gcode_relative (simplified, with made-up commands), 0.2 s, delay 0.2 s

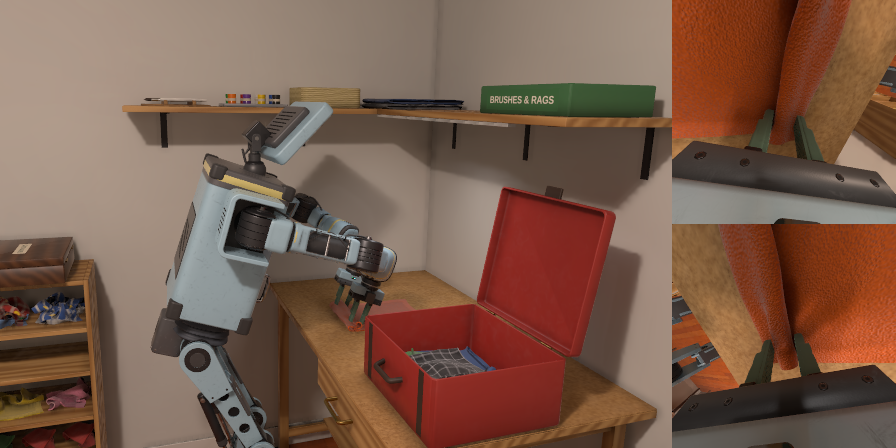R 424 23 28, -35 -1 -94, 94 -1 -35, 30. L 424 204 26, -35 0 -94, -94 0 35, 30. Base. Camera -177 -1782 767, 27 94 -21, 96 -27 2

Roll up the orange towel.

T1 G91 G1 X0.3 Y0.0 Z-0.2 A-0.1 B-0.7 C0.1 S32.7
T2 G91 G1 X0.6 Y-0.2 Z0.3 A-0.1 B-0.7 C0.0 S32.5
